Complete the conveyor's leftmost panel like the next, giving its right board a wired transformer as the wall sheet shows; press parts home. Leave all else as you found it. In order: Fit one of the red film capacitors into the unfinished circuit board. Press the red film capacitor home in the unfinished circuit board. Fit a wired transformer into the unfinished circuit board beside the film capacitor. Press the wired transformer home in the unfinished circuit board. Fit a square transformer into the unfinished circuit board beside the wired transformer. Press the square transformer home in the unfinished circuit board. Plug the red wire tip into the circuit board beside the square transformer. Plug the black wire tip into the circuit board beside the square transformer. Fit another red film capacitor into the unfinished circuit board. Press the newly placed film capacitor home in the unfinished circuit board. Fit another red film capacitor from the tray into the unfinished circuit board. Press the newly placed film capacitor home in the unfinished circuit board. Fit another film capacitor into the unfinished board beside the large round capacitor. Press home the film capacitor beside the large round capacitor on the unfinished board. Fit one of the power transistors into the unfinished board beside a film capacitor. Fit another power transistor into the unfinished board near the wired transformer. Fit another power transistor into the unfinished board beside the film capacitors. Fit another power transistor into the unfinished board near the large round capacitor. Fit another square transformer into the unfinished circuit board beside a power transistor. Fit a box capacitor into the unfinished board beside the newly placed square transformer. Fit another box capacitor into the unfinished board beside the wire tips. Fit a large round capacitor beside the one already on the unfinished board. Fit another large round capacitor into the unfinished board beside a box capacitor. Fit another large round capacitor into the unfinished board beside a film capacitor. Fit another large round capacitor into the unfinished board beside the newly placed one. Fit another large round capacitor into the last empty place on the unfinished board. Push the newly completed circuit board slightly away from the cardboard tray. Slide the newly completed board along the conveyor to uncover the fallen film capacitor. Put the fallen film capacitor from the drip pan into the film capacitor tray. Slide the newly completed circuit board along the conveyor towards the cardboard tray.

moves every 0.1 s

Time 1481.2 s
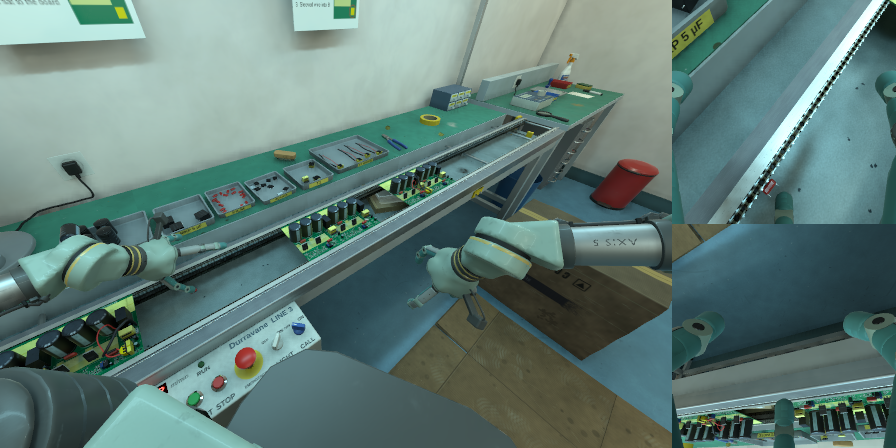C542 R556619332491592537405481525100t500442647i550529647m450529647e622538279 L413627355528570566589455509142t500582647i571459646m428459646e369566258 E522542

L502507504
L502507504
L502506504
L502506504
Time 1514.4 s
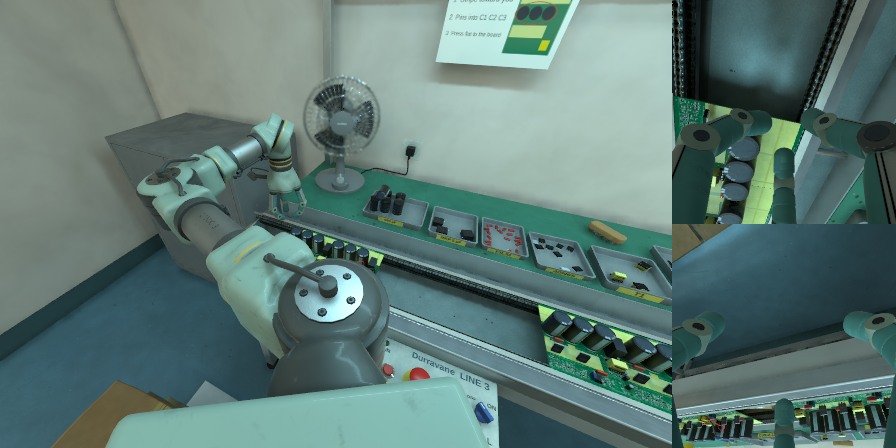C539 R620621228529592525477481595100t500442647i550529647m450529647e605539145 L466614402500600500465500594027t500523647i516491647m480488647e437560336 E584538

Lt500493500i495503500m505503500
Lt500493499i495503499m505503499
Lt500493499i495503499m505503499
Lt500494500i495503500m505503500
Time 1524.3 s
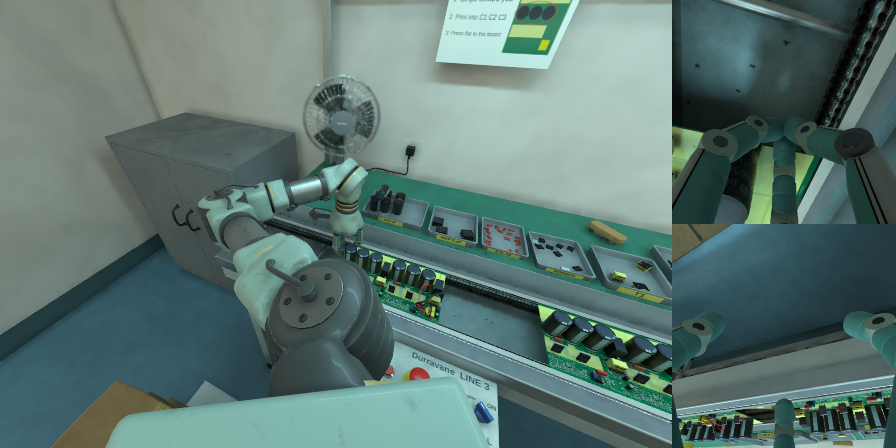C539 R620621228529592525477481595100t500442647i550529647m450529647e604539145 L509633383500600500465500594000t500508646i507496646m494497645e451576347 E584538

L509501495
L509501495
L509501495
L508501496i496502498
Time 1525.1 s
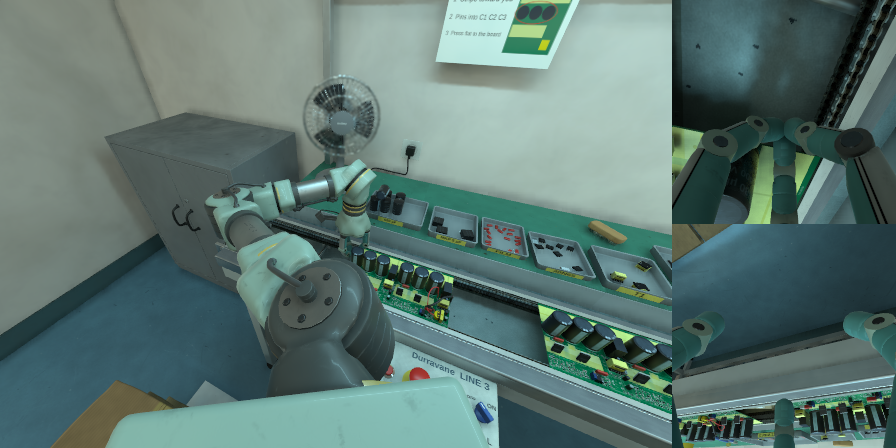C539 R619621228529592525477481595100t500442647i550529647m450529647e604539145 L514633381500600500465500594000t500508646i507496646m494497645e454576349 E584538

L508501495
L509501495
L509501495
L508501496
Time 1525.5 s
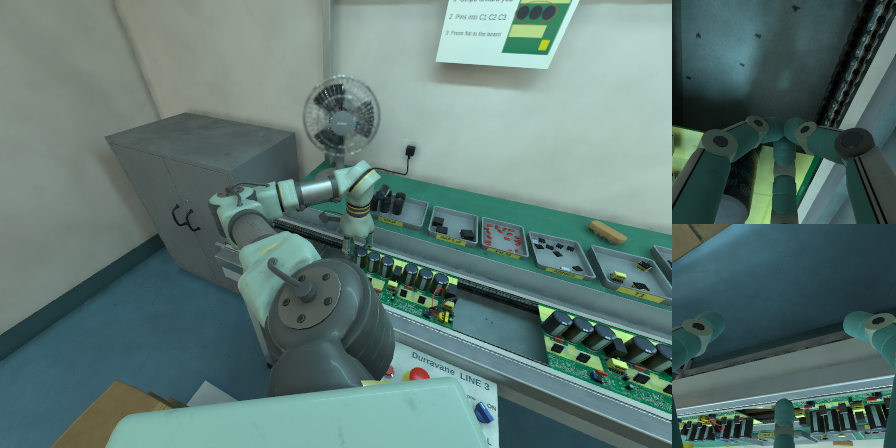C539 R619621228529592525477481595100t500442647i550529647m450529647e604539145 L516633379500600500465500594000t500508646i507496646m494497645e455576350 E584538

L508501496
L508501496t500498499
L509501495m501498500
L509501496t500498498e500508498
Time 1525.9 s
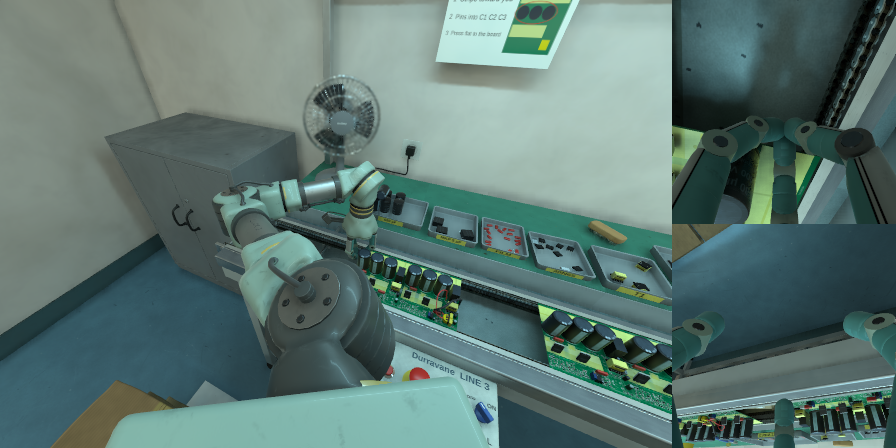C539 R619621228529592525477481595100t500442647i550529647m450529647e604539145 L518633378500600500465500594000t500508646i507496646m494497645e457576350 E584538

L509501496
L508501496
L508501495
L508501495
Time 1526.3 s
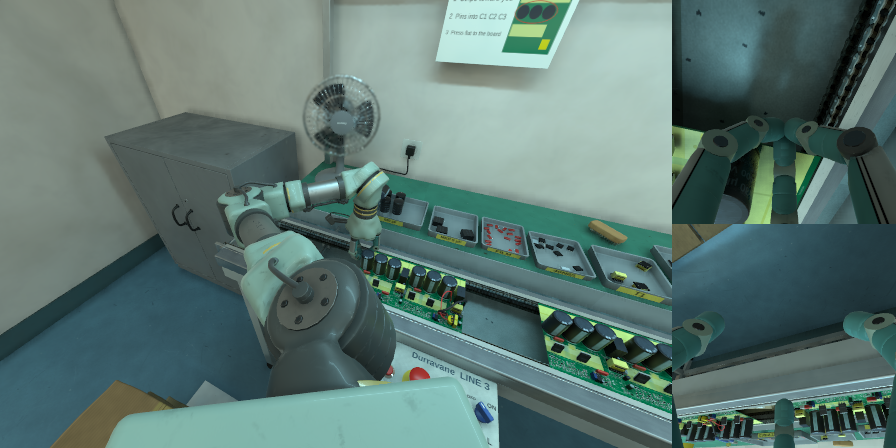C539 R619620228529592525477481595100t500442647i550529647m450529647e604539145 L520633377500600500465500594000t500509645i507496646m494497645e458577351 E584538

L508501496
L508501496
L508501496
L509501495t500497499
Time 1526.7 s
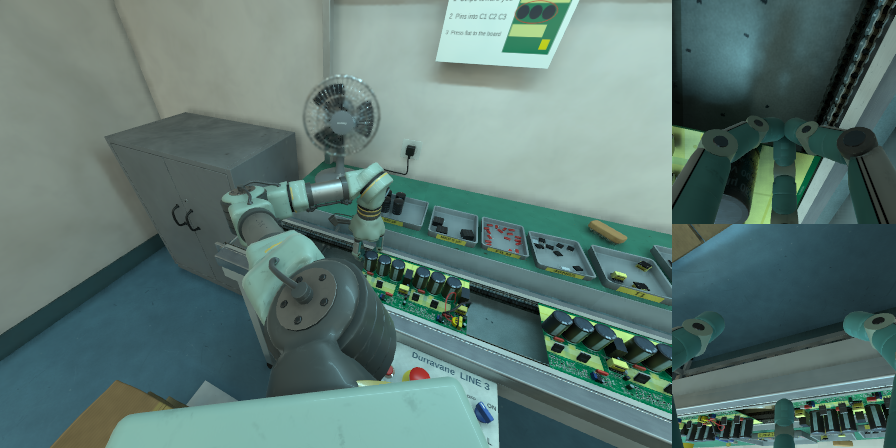C539 R619620228529592525477481595100t500442647i550529647m450529647e604539145 L523633376500600500465500594000t500509645i507496646m494497645e460577352 E584538

L509501495
L508501496
hold
hold
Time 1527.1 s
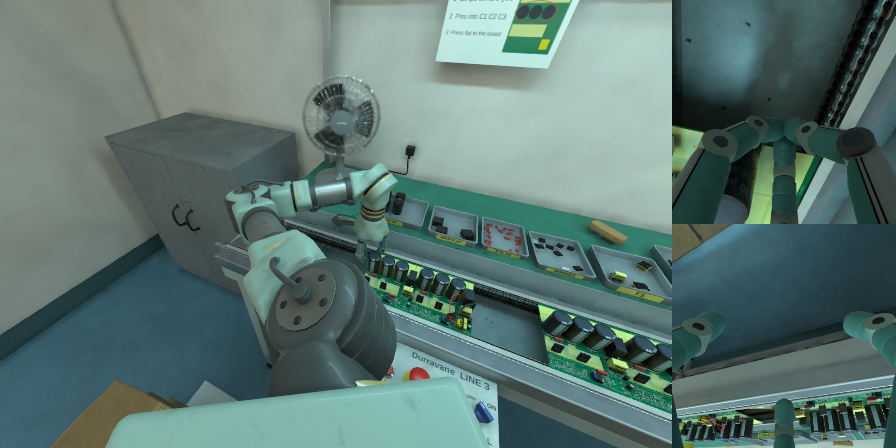C539 R619620227529592525477481595100t500442647i550529647m450529647e604539145 L525633375500600500465500594000t500509646i507496646m494497645e461577353 E584538

hold
L498498500
L494494502
L492484503m502499499
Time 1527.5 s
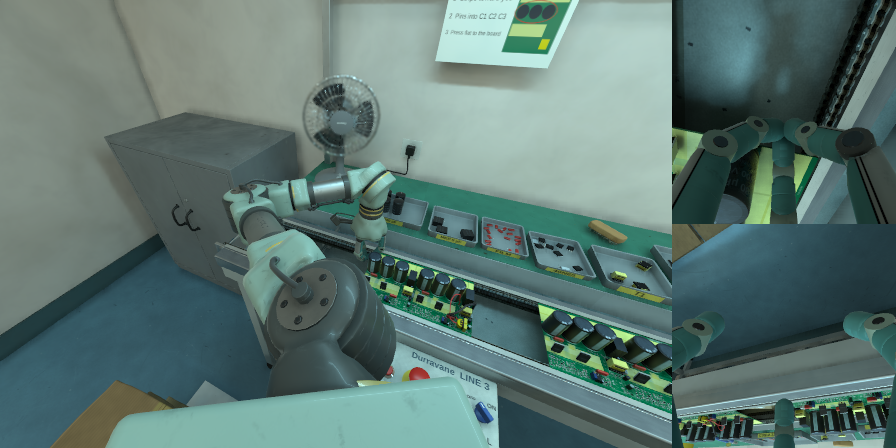C539 R619620227529592525477481595100t500442647i550529647m450529647e604539145 L523631376500600500465500594000t500508645i506496646m493495646e460577353 E584538

L494474502
L497461499t500502501i500500501m500498502e492487498
L500454496t500511501i509495501m492494502e495484500
L503452491499498501500t500519500i516491500m486490501
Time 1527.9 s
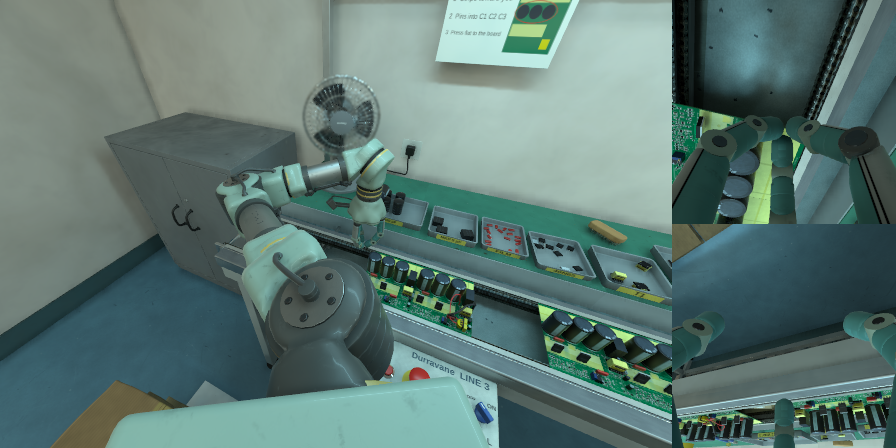C539 R619620227529592525477481595100t500442647i550529647m450529647e604539145 L521619376500600500465500593004t500511646i508495647m492493647e459571353 E584538

L506456485498495502500t500524500i522488500m480488500
L510464476498489504500t500525500i524486500m477487500e502476504
L514472468497483506500t500525500i524486500m476487500e504476505
L516478463497480507500t500525500i524486500m475487500e509478506
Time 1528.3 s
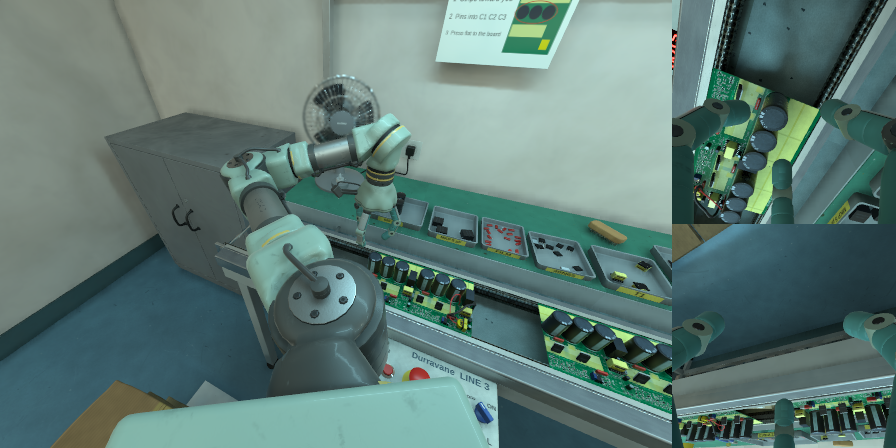C539 R619620227529592525477481595100t500442647i550529647m450529647e604539145 L524604367495600497450500587069t500544646i536479647m465478647e463562357 E584538

L517479461497479507500t500526500i524486499m475487499e510485506
L516479461497479507500t500526500i524486499m475487499e511487506
Re502492517 L516479461497479507500t500527500i524486499m475486499e512487505
L516480461498480508500t500517500i518490499e514487505
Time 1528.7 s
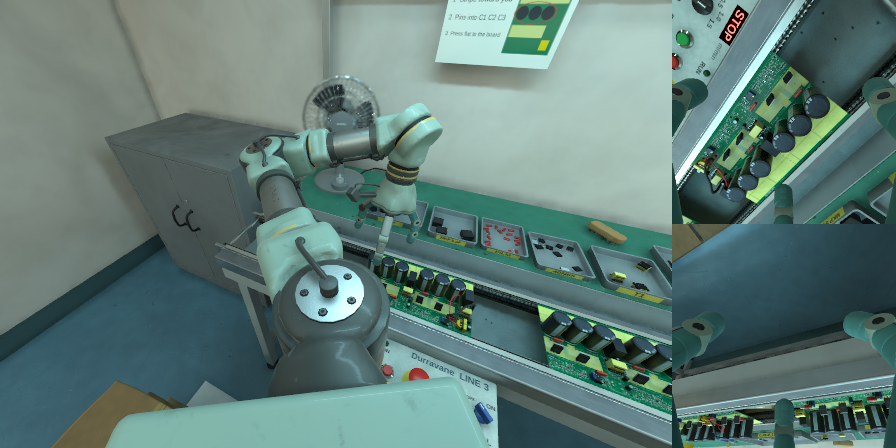C539 R619621227529592525477481595100t500442647i550529647m450529647e604539145 L529596353488599492429497570137t500577647i565462647m434461647e472555361 E584538

L516480460498480509500t500510500e515488505
L516479460499480509500i503499500m498499500e515489505
L516480462499480508500t500500499e515490503
L514483468499483507500t500499499e510494502
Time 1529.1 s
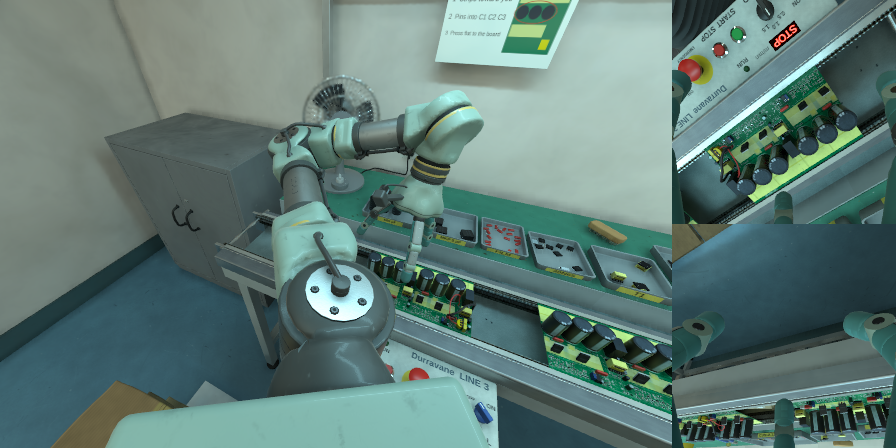C539 R619621227529592525477481595100t500442647i550529647m450529647e604539145 L534588339480597487414490550142t500582647i572459646m429458647e485551365 E584538

L511488475499487506500
L507493485
L504497493500497502500t500501501
hold
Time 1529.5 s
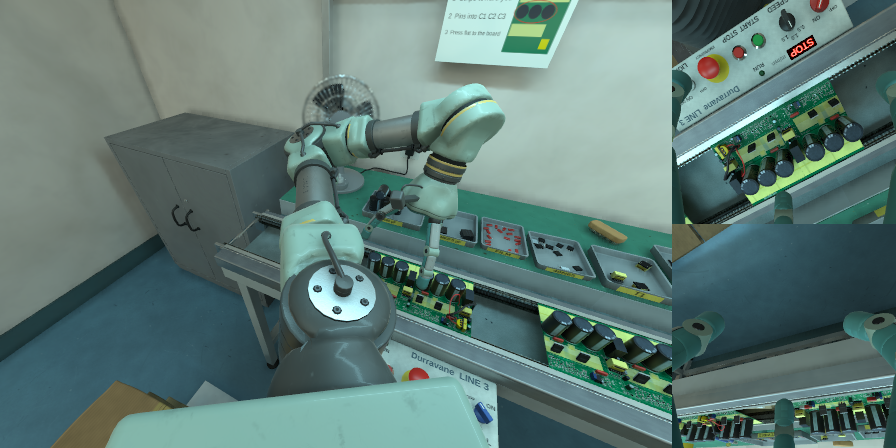C539 R619621227529592525477481595100t500442647i550529647m450529647e604539145 L535585334478596484411486543142t500582646i571459647m429459647e493552366 E584538

hold
hold
hold
hold
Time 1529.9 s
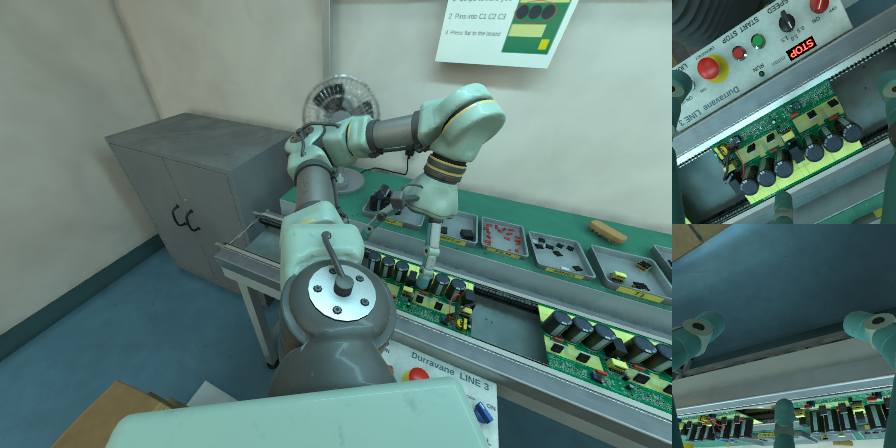C539 R619620227529592525477481595100t500442647i550529647m450529647e604539145 L535585334477596484411486543142t500583647i571459647m429459647e493552366 E584538

hold
hold
hold
hold
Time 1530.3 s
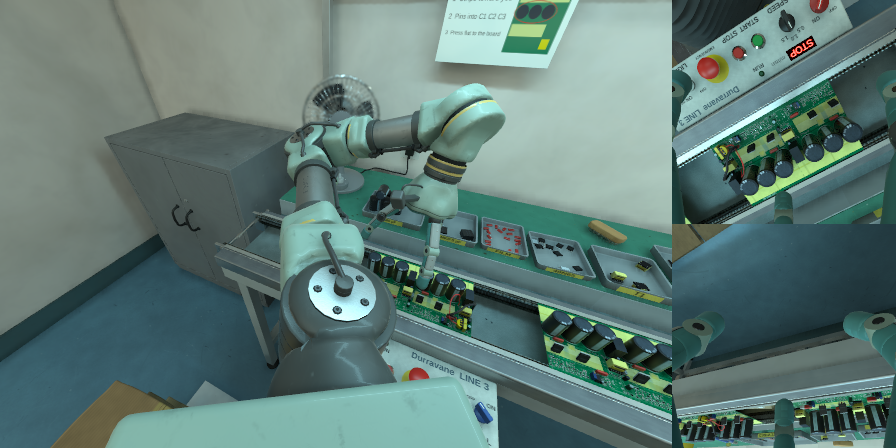C539 R619621227529592525477481595100t500442647i550529647m450529647e604539145 L535585334477596484411486543142t500583647i571459647m429459647e493552366 E584538

done
